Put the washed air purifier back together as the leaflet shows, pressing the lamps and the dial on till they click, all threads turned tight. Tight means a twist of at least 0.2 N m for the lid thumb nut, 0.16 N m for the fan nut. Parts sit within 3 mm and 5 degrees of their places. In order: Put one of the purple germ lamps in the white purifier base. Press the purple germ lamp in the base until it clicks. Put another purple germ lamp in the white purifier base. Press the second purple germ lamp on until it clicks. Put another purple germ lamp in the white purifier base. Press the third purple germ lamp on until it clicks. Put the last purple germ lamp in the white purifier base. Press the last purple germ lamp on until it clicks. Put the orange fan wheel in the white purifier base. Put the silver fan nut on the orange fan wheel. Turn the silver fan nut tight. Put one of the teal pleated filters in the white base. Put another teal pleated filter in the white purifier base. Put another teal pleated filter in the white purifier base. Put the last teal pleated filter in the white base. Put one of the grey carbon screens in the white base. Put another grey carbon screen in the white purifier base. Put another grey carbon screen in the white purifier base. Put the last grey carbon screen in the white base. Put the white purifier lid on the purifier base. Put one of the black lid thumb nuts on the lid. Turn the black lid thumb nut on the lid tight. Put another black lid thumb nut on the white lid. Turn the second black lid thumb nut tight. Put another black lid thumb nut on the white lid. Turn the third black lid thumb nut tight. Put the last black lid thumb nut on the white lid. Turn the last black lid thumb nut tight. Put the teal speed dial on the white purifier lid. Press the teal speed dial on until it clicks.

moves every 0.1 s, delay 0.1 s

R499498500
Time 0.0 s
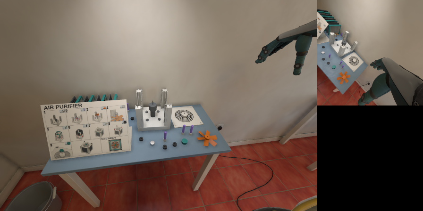C538 R600534354500600500460500592096t515488623i521606624m504606625r487607622l472604602e615539273 E476534

hold
R499498499i501500500r500489501l500498501
Ri502500500m501500500r500458494l502476507
Ri502500500m502500500r502437467l506446496
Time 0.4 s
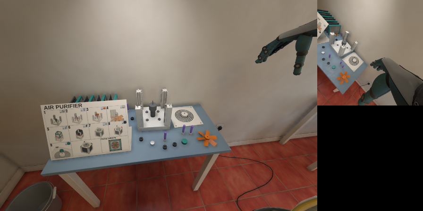C538 R600534354500600500460500592096t515488623i522605624m504606625r487599622l472602603e615539273 E476534

Rm502500500r503450448l507439468
Rl505462455
Rl501489465
Rl500500486
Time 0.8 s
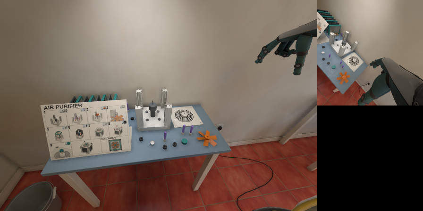C538 R600534354500600500460500592096t515488623i523606624m506606625r490540572l479537570e615539273 E476534

Rr500501495l501500495
R498499500l501501497
R498499501r500500498l501500498
R497500504501500499500r500500499l500501499
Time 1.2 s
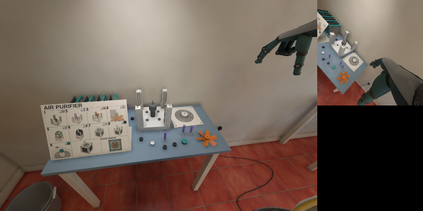C538 R600534354500600500460500592096t515488623i523606624m506606625r490540567l479538561e615539274 E476534

R496501507502499499500
R494503509502499499500
R494504512503499499500
R493505515504499499500
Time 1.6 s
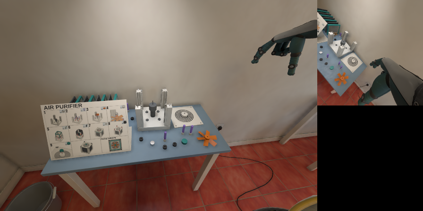C538 R599536357501600502459498591096t515488623i523606624m506606625r490540566l479539560e615539274 E476534

R491507518504498499500
R490509519505498498500
R489510521506498497500
R487511524507497498500
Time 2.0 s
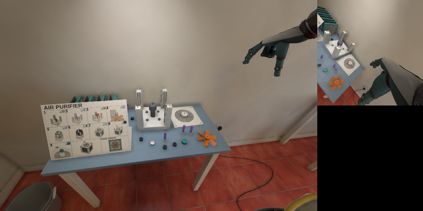C538 R596540365503600509456493590096t515488623i523606624m506606625r490540566l479539560e614542278 E476534

R487512525507496498500
R484514526507496498500
R483516526508496497500
R482517526510495497500
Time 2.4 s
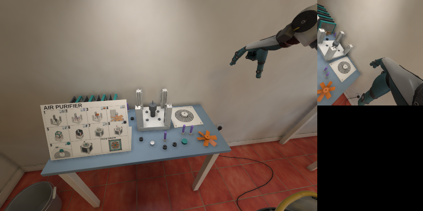C538 R590547377506598519451486586096t515488623i523606624m506606625r490540566l479539560e613544280 E476534

R481519528510495497500e496519511
R479520528510494497500e498511505
R478521525511493497500e497513506
R475523524512493497500e497519507
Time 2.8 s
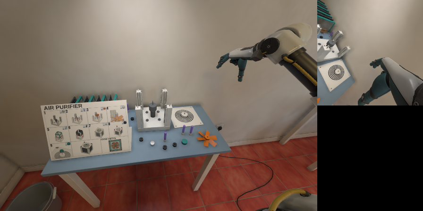C538 R582556389508594534443476579096t515488623i523606624m506606625r490540566l479539560e611552285 E476534

R474526522512492497500e497521506
R473524520513491498500
R471526517514491498500
R474516513516490496500
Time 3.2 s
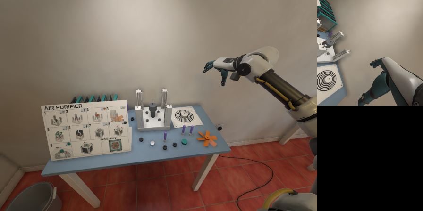C538 R571567400506585552433465566096t515488623i523606624m506606625r490540566l479539560e610560288 E476534

R479499508519489491500
R481486505521488487500e504488495
R478482501522487486500e504484496
R473484499523485486500e502486498
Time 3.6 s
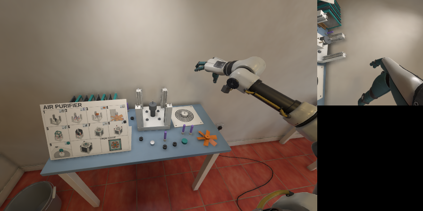C538 R562565403506566574418461542096t515488623i523606624m506606625r490540566l479539560e611559287 E476534

R474483497523485484500
R487502499519490476500
R502510503518496469500
R508512505518498466500
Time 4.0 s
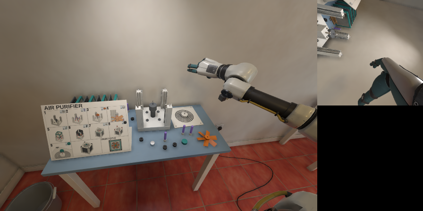C538 R555563405508538592403481516096t515488623i523606624m506606625r490540566l479539560e611557287 E476534

R509512504517498465500
R507510502517498465500
R504509499517498464500e500514499
R502507498517497464500
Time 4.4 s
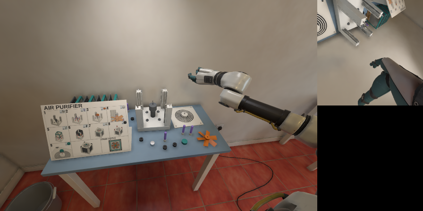C538 R559567407517506598405529514096t515488623i523606624m506606625r490540566l479539560e611560286 E476534

R500507497517497463500
R498507495517496463500
R496507493516496463500
R492507492516494464500
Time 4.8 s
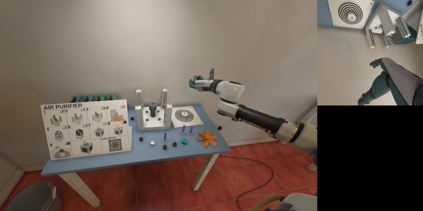C538 R559569405505474596433570523096t515488623i523606624m506606625r490540566l479539560e611564285 E476534

R486508492515488470500e501508496
R481512491512483475500e501506497
R480520488509481476500e501505497
R481530485506480476500
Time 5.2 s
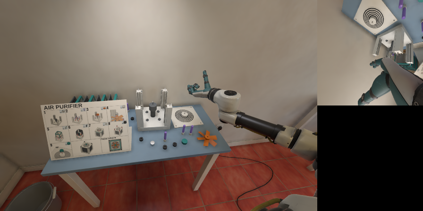C538 R551574401472459587463588530096t515488623i523606624m506606625r490540566l479539560e611567284 E476534

R483539482503479475500
R487546479500480474500e501505497
R492547479498481474500e501502498
R499527488499484475500
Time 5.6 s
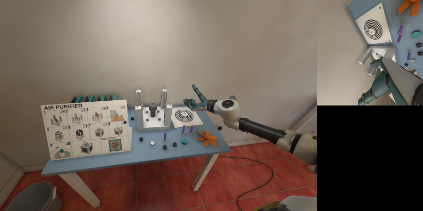C538 R544593393435474572490596526096t515488623i523606624m506606625r490540566l479539560e612569282 E476534

R502495501501488476500
R503478507502490477500
R502475507502491478500
R503475507502492479500
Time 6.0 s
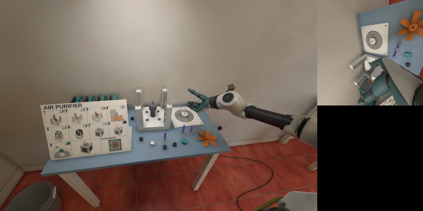C538 R544594393418499558519594528096t515488623i523606624m506606625r490540566l479539560e611557286 E476534

R503474507502493479500
R504474506502494480500
R503474505502494480500
R503473505502495481500
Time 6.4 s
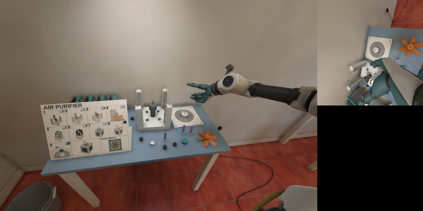C538 R546585396416524550543584534096t515488623i523606624m506606625r490540566l479539560e606539291 E476534

R502473505501496481500
R502473504501497482500
R501473503502497482500
R501472503502497483500
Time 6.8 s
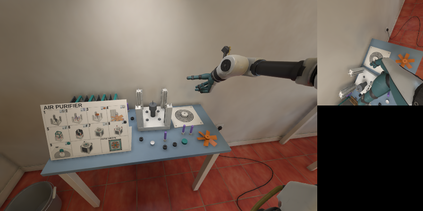C538 R548575398423545545563568538096t515488623i523606624m506606625r490540566l479539560e598523293 E476534

R501473503501498484500
R504490498498497482500
R511517489492496478500
R519534483487495476500
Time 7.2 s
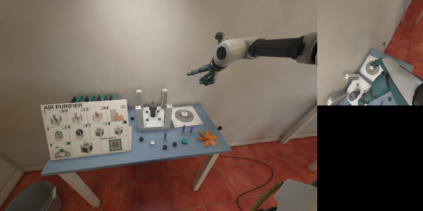C538 R550570398436565541577549541096t515488623i523606624m506606625r490540566l479539560e590512295 E476534

R523535482486495476500
R524528482487496477500
R523521483489497478500
R521517485490497480500
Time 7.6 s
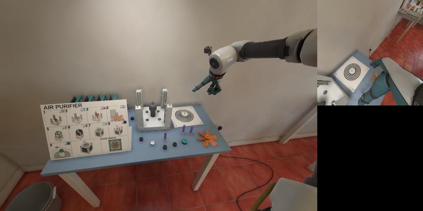C538 R561585390462590522588528539096t515488623i523606624m506606625r490540566l479539560e585510298 E476534

R519513486490497483500
R518510488491498485500
R517507490493499486500
R514504491494499488500
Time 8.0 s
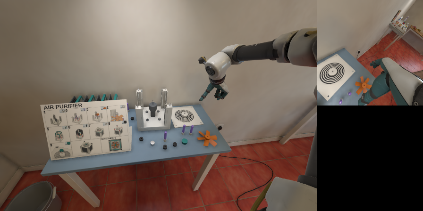C538 R571591385485599508591511539096t515488623i523606624m506606625r490540566l479539560e581510301 E476534

R511502492495499491500
R508500494496499493500
R506500495498500494500
R503499497499500496500
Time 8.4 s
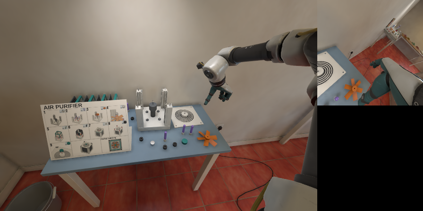C538 R576593382498600501592502540096t515488623i523606624m506606625r490540566l479539560e578510303 E476534

R501499498
hold
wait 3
R499497498
R499496497
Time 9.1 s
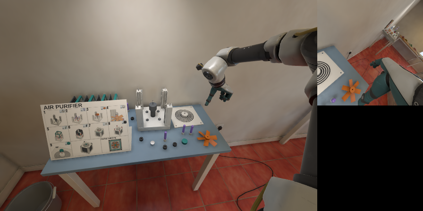C538 R577593382500600500592500540096t515488623i523606624m506606625r490540566l479539560e578510303 E476534

R499496497
hold
hold
hold
B500497505
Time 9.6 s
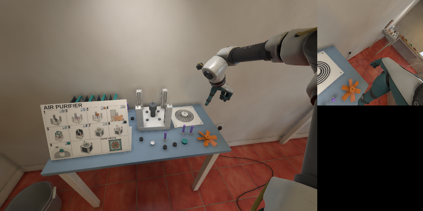C538 R577593381500600500592500540096t515488623i523606624m506606625r490540566l479539560e578510303 E476534

B500491516
B501483529
B502476542
B503469553
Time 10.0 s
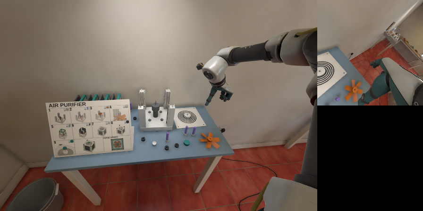C538 R577592382500600500592500540096t515488623i523606624m506606625r490540566l479539560e579510304 E476534

B503464561
B503461567
B504458573
B504457575
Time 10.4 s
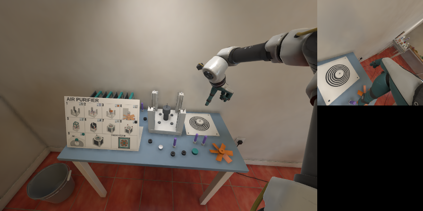C538 R577593382500600500592500540096t515488623i523606624m506606625r490540566l479539560e578510303 E476534

B504458573
B504460569
B504463564
B503468556
